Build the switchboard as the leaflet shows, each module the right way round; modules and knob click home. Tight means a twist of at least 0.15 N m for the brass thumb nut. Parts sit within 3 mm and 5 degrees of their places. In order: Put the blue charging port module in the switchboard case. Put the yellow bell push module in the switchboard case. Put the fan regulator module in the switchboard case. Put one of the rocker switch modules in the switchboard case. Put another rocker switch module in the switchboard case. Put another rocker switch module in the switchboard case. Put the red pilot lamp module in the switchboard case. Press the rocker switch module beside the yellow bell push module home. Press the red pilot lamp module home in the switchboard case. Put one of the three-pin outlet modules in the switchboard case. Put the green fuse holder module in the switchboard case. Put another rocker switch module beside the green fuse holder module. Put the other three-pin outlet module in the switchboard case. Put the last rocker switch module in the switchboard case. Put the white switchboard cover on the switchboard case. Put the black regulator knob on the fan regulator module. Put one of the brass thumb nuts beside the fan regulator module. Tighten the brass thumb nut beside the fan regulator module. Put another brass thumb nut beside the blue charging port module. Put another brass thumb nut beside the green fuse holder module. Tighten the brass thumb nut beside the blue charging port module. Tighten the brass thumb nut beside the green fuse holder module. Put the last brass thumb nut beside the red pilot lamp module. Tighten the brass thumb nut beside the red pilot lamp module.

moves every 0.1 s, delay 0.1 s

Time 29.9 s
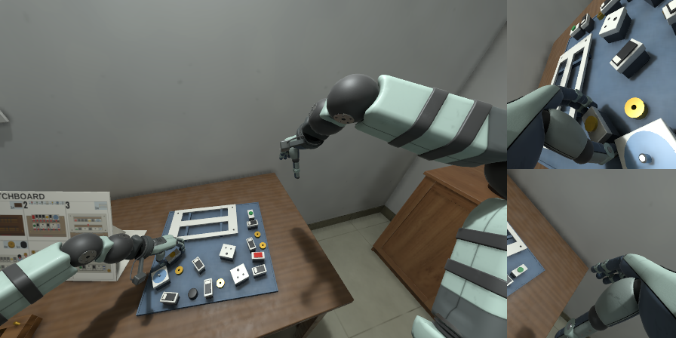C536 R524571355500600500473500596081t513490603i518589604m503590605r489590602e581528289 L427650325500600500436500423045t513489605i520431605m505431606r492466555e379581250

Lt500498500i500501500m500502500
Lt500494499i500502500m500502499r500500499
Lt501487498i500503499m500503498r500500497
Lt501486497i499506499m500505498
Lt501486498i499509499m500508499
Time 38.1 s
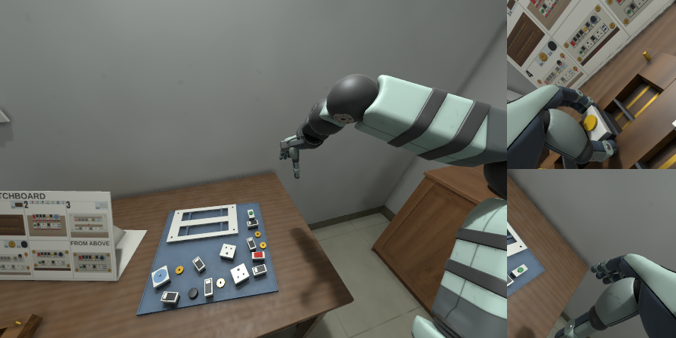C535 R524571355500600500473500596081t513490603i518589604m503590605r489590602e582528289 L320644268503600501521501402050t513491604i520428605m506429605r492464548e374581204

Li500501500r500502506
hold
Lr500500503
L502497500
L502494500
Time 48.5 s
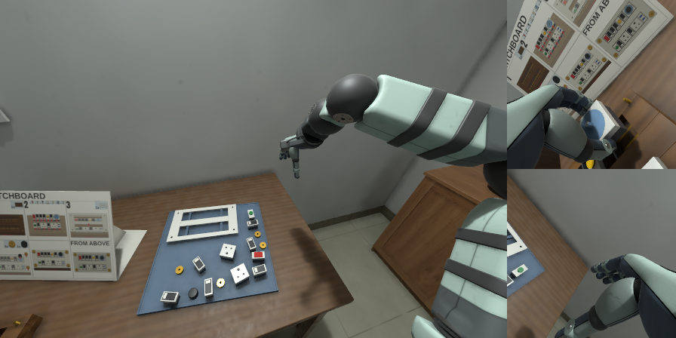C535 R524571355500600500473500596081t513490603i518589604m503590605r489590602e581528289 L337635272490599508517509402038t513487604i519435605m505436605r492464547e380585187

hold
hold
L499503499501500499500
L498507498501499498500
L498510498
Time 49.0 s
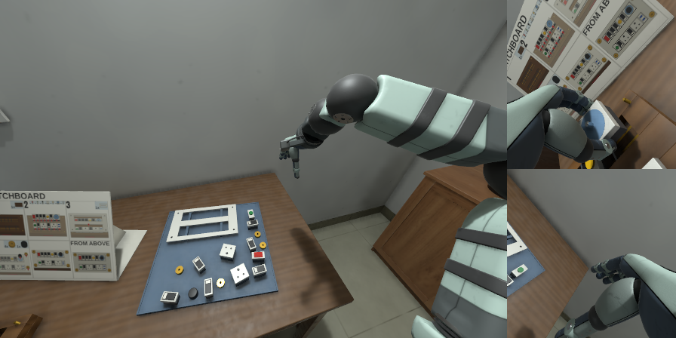C535 R524571355500600500473500596081t513490603i518589604m503590605r489590602e581528289 L336636272491599508518510402038t513487604i519435605m505436605r492464547e380585187

L500510499
L501508500
L501506500
L501504500
L501502499
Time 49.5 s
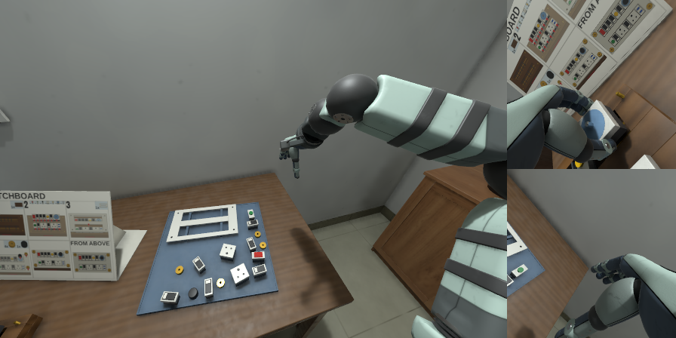C535 R524571355500600500473500596081t513490603i518589604m503590605r489590602e581528289 L336641272492599508518510402038t513487604i519435605m505436605r492464547e380585187

L502501499
L503500499501500499500
L502500499501500497500
L500500499501500495500
L500500498501500496500
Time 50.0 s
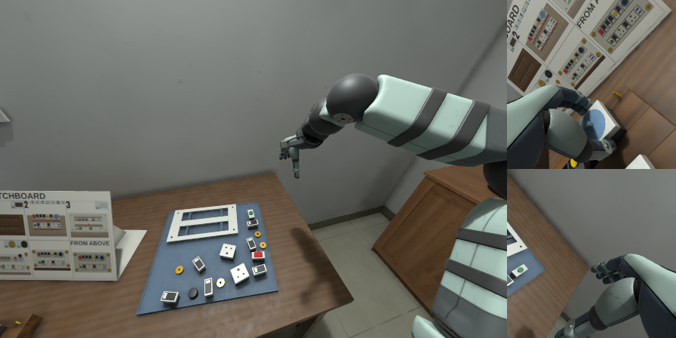C535 R524571355500600500473500596081t513490603i518589604m503590605r489590602e581528289 L336641272496599509519510402038t513487604i519435605m505436605r492464547e379585188

L500500496500500497500
L501501497
L501501499498500499500
L501503501495500499500
L501504503492500499500
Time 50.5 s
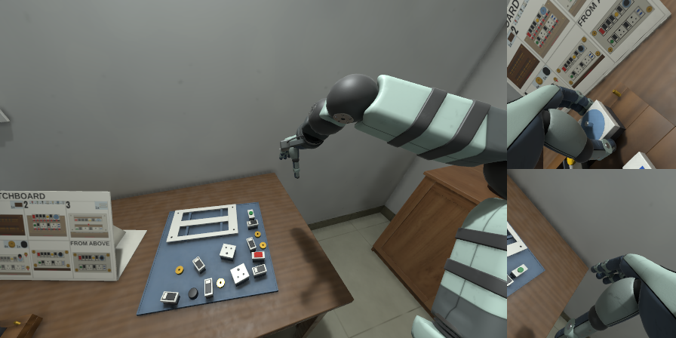C535 R524571355500600500473500596081t513490603i518589604m503590605r489590602e581528289 L336643271499600507519507402038t513486604i519435605m505436605r492464547e378584190

L500504502492500499500
L501503502494500499500
hold
hold
L502500499
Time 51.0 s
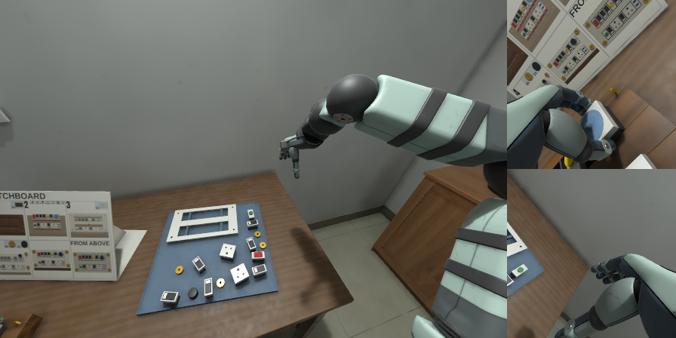C535 R524571355500600500473500596081t513490603i518589604m503590605r489590602e581528289 L335643272501600498519498402038t512486604i519436605m505436605r492464547e376583195

L502499499500500500500t501489498i500504500m500506499
L502499499t500496500i500501500m500502500
Lt500501500i500499500m500499500
hold
L501499499t500501500m500499500
Li500499500m500499500
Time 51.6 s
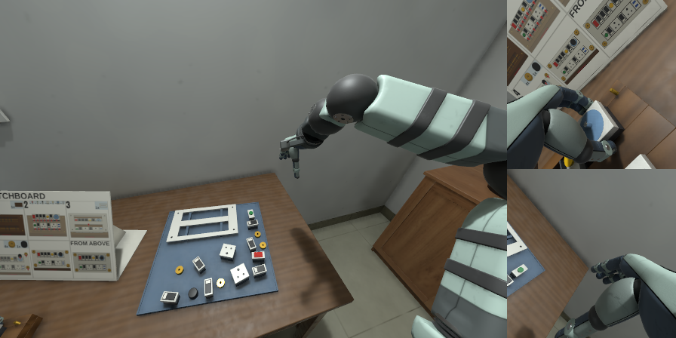C535 R524571355500600500473500596081t513490603i518589604m503590605r489590602e581528289 L336643272501600498519498402041t512488605i519434605m505434605r492464547e377583194

Lt500503500i500497500m500497500
Lt500506500i500493500m500493500r500501502
Lr500501504
Lt501504500i500496500r500501504
Lr500501505
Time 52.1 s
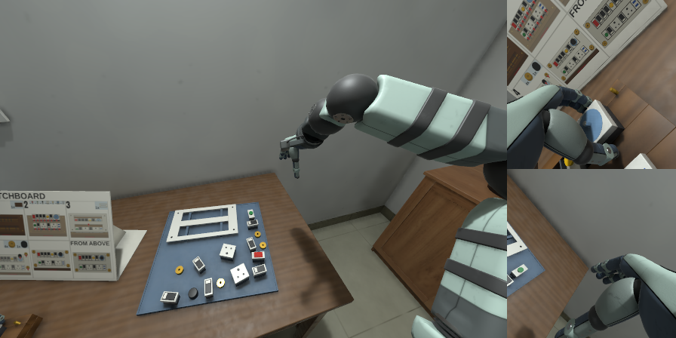C535 R524571355500600500473500596081t513490603i518589604m503590605r489590602e581528289 L336643272501600498519498402053t512494605i519428605m505428605r492465550e377583194

Lr500501505
hold
L501497499
L501493499r500500501
L501483499r500500501
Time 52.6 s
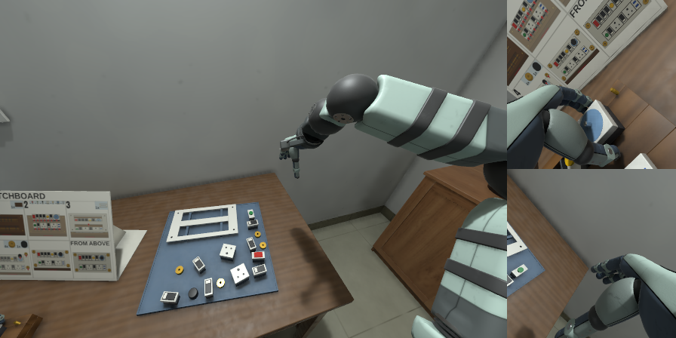C535 R524571355500600500473500596081t513490603i518589604m503590605r489590602e582528289 L336642272501600498519498402054t513494605i519428605m505427605r492466555e377583194

L502475499
L502478496500499500500
L503486492499499500500
L504492483495499499500
L505497477492500499500
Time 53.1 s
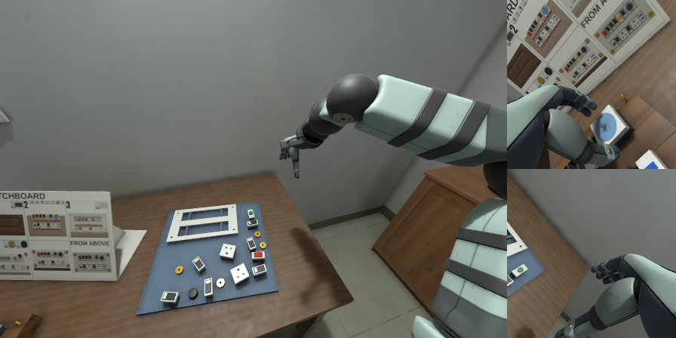C535 R524571355500600500473500596081t513490603i518589604m503590605r489590602e581528289 L336634268501600496520496402054t513494605i519428605m505427605r492466556e377582193

L504510482494500499500
L503522493
L502524498499500500500
L501519499
L501515498i500499500
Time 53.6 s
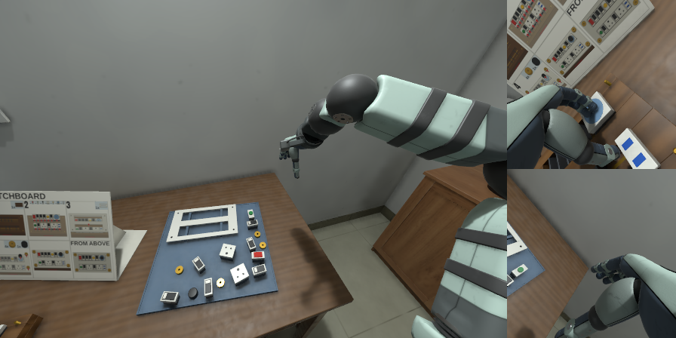C535 R523571355500600501473499596081t513490603i518589604m503590605r489590602e581528290 L337640265501600492520492402052t513494605i520429605m505430604r492466556e377583192

Lm501497502
L500514496i501497501
Lm502496502
L500514496i501496501m502495502
Lm502494503
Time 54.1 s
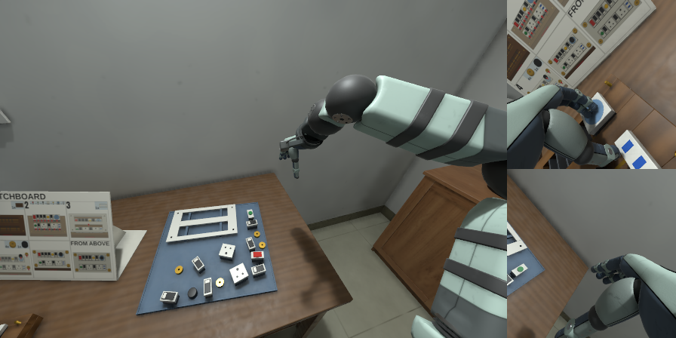C535 R523571356500600500473499596081t513490603i518589604m503590605r489590602e580528290 L336640265500600494521494402052t513494605i520430605m505430604r492466556e377584192

Li501495501
L501516494m502493503
L501517492i500494500
Lm502492502
L501517494
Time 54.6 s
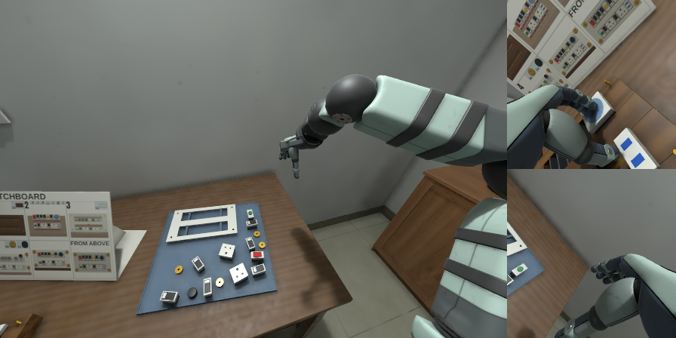C535 R523571356500600501473499596081t513490603i518589604m503590605r489590602e580528290 L336641264500600494521494402055t513494605i520427606m505427605r492466556e377584190

hold
hold
L502497497
L503484498496501498500
L511477503498506499500i499500500
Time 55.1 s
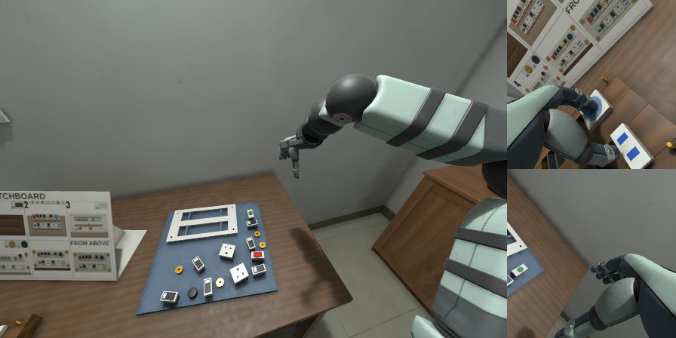C535 R524571355500600500473500596081t513490603i518589604m503590605r489590602e581528290 L337639263502600491521491403058t513494605i520424606m506422607r492466556e379584190

L524477507499512500500i499501500m501500500
L542485511500521500500i500503500m499504499
L555493516501528500500m499505499
L560498519502532500500m499504499
L561500519502532499500
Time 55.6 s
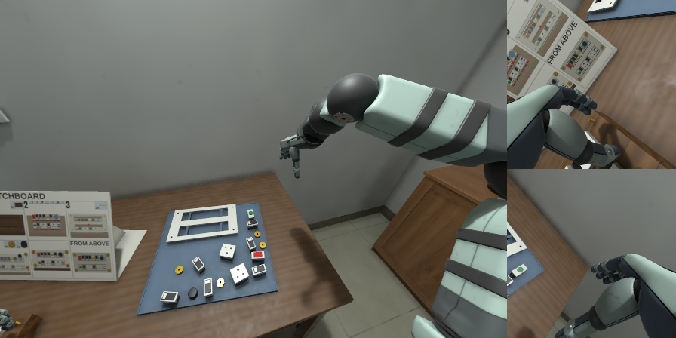C535 R524571355500600500473500596081t513490603i518589604m503590605r489590602e581528289 L358633270498600492482492402055t513494605i520427606m506426606r492466556e378583191

L563500519502533499500
L562499519502533499500
L562499519502533498500
L562499519501532498500
L563499519501532498500
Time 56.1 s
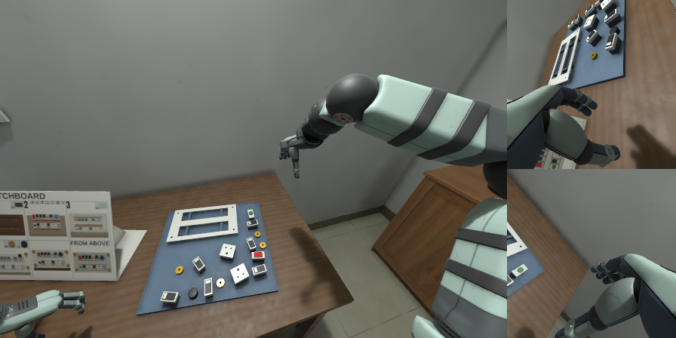C535 R524571355500600500473500596081t513490603i518589604m503590605r489590602e581528289 L391633280497600497429495430055t513494605i520427606m506426606r492466556e374580202

L562499518502532498500
L562500518501533498500
L561500518501532498500e500490557
L560500519501532498500
L559503518501531498500
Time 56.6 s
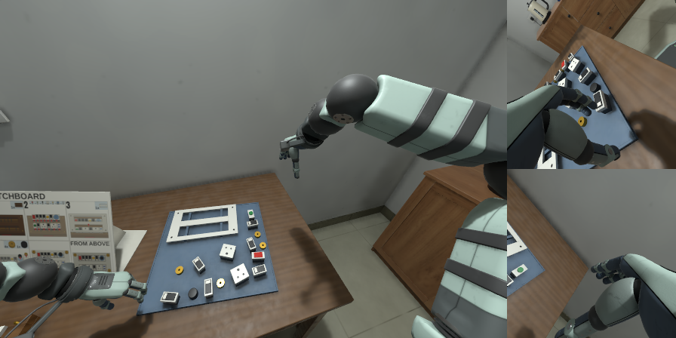C536 R524571355500600500473500596081t513490603i518589604m503590605r489590602e581528289 L423633290499600500402499481055t513494605i520427606m506426606r492466556e373574229

L545510514500523499500
L529517508500514499500
L513513502500507499500
hold
hold
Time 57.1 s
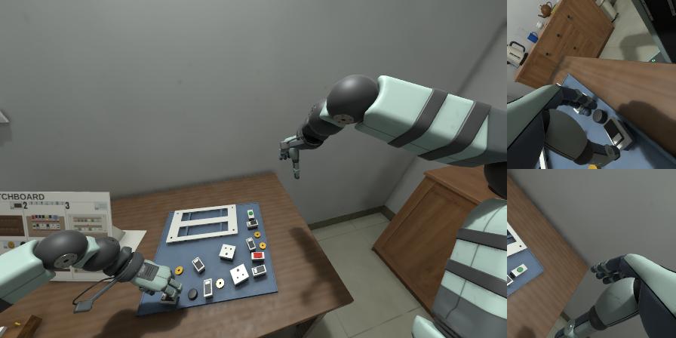C536 R524571355500600500473500596081t513490603i518589604m503590605r489590602e581528289 L437639294500600499400500506055t513494605i520427606m506426606r492466556e377574245

hold
hold
hold
L499500499
L499500499
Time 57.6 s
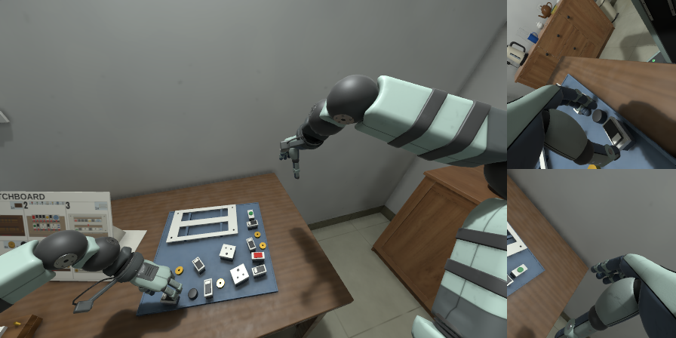C536 R524571355500600500473500596081t513490603i518589604m503590605r489590602e581528289 L436639294500600500400501506055t513494605i520427606m506426606r492466556e377574245

L499500499
hold
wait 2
L502511501501500500500
L504523502
L503528501
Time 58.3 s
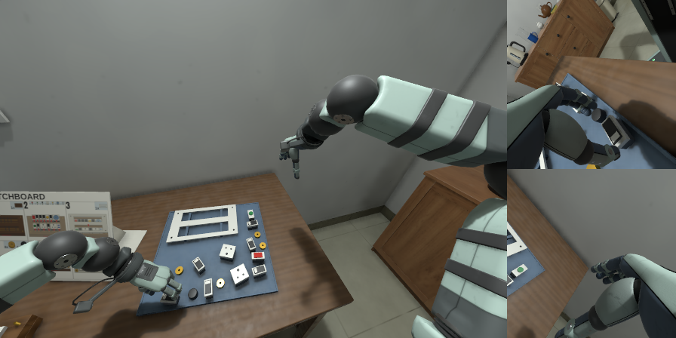C536 R524571355500600500473500596081t513490603i518589604m503590605r489590602e581528289 L436642295501600500400501506055t513494605i520427606m506426606r492466556e378576246

L501526500500500501500
L500515499
hold
L501500499
Lt500499500i500501500m500502500
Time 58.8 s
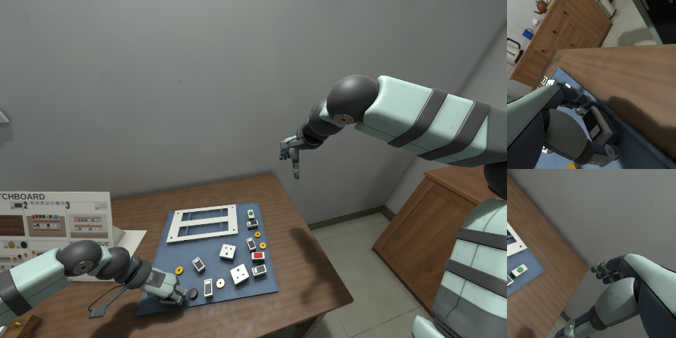C536 R524571355500600500473500596081t513490603i518589604m503590605r489590602e581528289 L437651295500600500400500506055t513494605i520427606m506426606r492466556e378578248

Lt500495500i500504500m500505500
L500499499t500492500i500508500m500509500
Lt500489500i500510500m500511500
Lt500498500i500501500m500502500
Lt500494499i500502499m500502499r500500499
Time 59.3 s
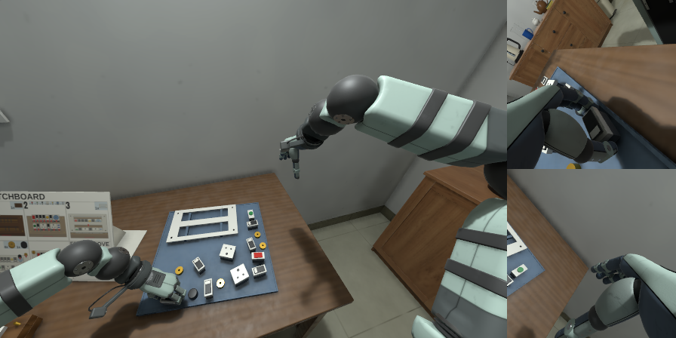C536 R524571355500600500473500596081t513490603i518589604m503590605r489590602e581528289 L437651295500600500400500506041t513488605i520434606m506435606r492466556e378578248

Lt501488498i499504499m499504498r500500497
Lt501486498i499506499m499506498
Lt501486498i499508499m500508498
Lt500487498m500508498r500500498
Lr500500498
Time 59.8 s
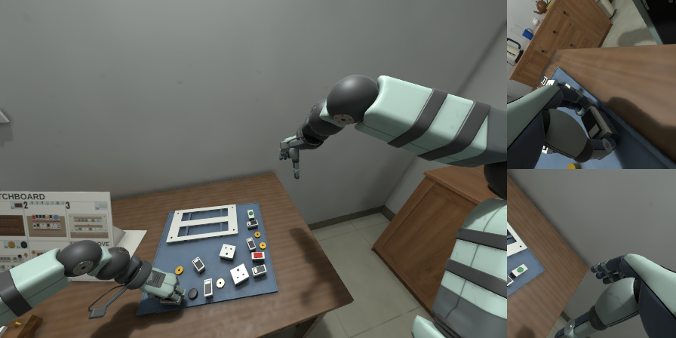C536 R524571355500600500473500596081t513490603i518589604m503590605r489590602e581528289 L437651295500600500400500506038t513485604i520434605m505435605r492466553e378578248

Lt500487498r500500498
Lr500500498
hold
Lr500500498
L501497499
L501484499
L499467499m500508499r500499498e497491495
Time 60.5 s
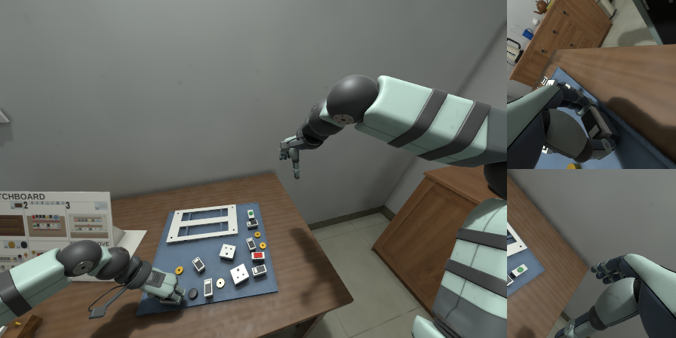C536 R524571355500600500473500596081t513490603i518589604m503590605r489590602e581528289 L437650295500600500400500506038t513485604i520435605m505435605r492466549e378577247

L493453498501496499500
L484450495501492499500
L466463491501484499500
L450480487502476499500r500499500
L441493485502472498500
